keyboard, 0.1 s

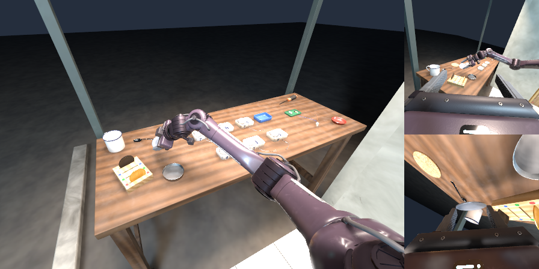R -195 490 607, -59 67 45, -15 45 -88, 67. L -477 276 155, 61 7 79, 79 -13 -59, 110. Camera 597, 0 60 80, 100 0 0

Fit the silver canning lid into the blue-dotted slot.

R> a9 r10 s10 i5 q6 l5 x4
